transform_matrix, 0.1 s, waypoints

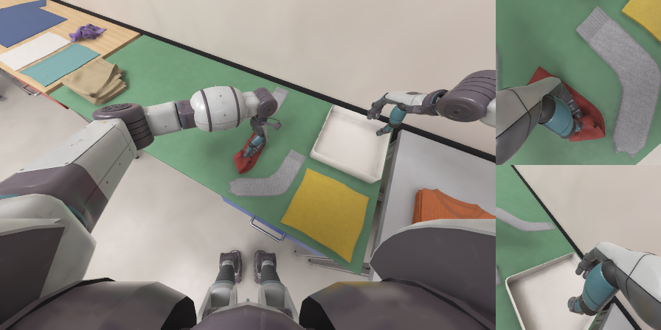R 535 -480 1026, 1 0 -100, 100 1 1, 55, tips 21 20 153, 30 96 155, 6 96 154. L 509 0 838, -55 56 -62, -43 44 79, 0, tips 18 -48 152, 26 -68 154, 5 -65 153. Base. Head 0 63. Camera 110 0 1514, 45 0 -89, 0 -100 0
right matrix: -0.009 1.000 0.007 0.535 1.000 0.009 0.002 -0.480 0.002 0.007 -1.000 1.026; gripper: 0.055; thumb: 0.021 0.020 0.153; index: 0.030 0.096 0.155; middle: 0.006 0.096 0.154
left matrix: -0.710 -0.433 -0.555 0.509 -0.704 0.439 0.559 0.000 0.002 0.788 -0.616 0.838; gripper: 0.000; thumb: 0.018 -0.048 0.152; index: 0.026 -0.068 0.154; middle: 0.005 -0.065 0.153
base: 0.000 0.000 0.000
head: 0.001 1.099

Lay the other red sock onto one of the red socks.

right matrix: -0.009 1.000 0.007 0.534 1.000 0.009 0.002 -0.480 0.002 0.007 -1.000 1.027; gripper: 0.056; index: 0.030 0.097 0.154
left matrix: -0.684 -0.449 -0.574 0.511 -0.729 0.423 0.538 -0.003 0.001 0.787 -0.617 0.837; thumb: 0.025 -0.080 0.138; index: 0.029 -0.047 0.145; middle: 0.006 -0.057 0.149
